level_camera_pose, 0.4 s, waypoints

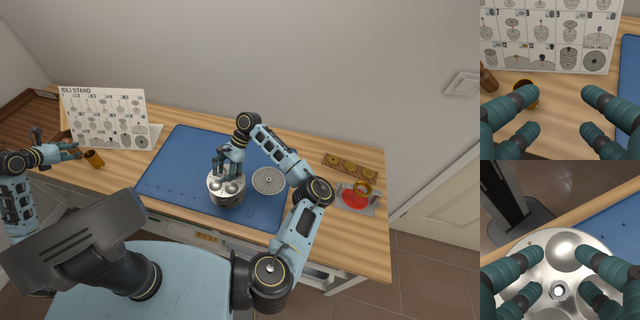R -91 706 460, -46 79 -42, -68 0 74, 25, tips 19 -21 131, 19 20 131, -19 24 131, -19 -24 131. L -641 621 531, 4 64 76, 100 0 -6, 34, tips 19 25 131, 19 -25 131, -19 -26 131, -19 26 131. Base. Camera 892, -3 80 60, 100 4 0
R477677365454579458432500574025t500500500i500500500m500500500r500500500 L340655383504564576600500494034t500500500i500500500m500500500r500500500 B500500500

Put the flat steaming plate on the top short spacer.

R489673374451578460437500577034t500496500i500505500m500501500r500499500 Lr500501500
